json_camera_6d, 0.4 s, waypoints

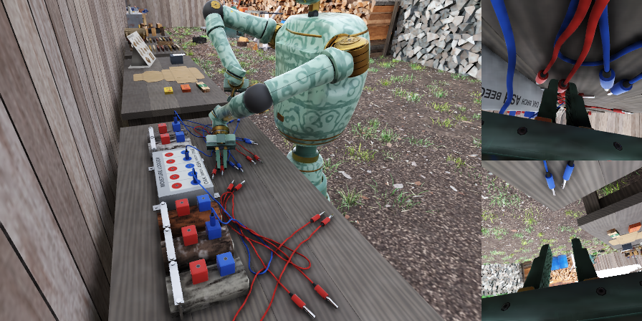R -15 -321 1341, 4 16 99, -100 -5 5, 28. L -71 21 1045, 6 94 -33, 100 -4 8, 12. Base. Camera 578, 0 -86 -51
{"right": {"position": [-0.015, -0.321, 1.341], "rotation": [-0.057, 0.985, -0.161, -0.998, -0.049, 0.048], "gripper": 0.028}, "left": {"position": [-0.071, 0.021, 1.045], "rotation": [-0.060, 0.329, 0.942, 0.996, -0.038, 0.076], "gripper": 0.012}, "base": [0.000, 0.000, 0.000]}

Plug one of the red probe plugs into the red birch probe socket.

{"right": {"position": [-0.015, -0.321, 1.341], "rotation": [-0.057, 0.985, -0.161, -0.998, -0.049, 0.048], "gripper": 0.028}, "left": {"position": [-0.117, -0.083, 1.006], "rotation": [-0.262, 0.007, 0.965, 0.955, -0.143, 0.261], "gripper": 0.000}, "base": [0.000, 0.000, 0.000]}
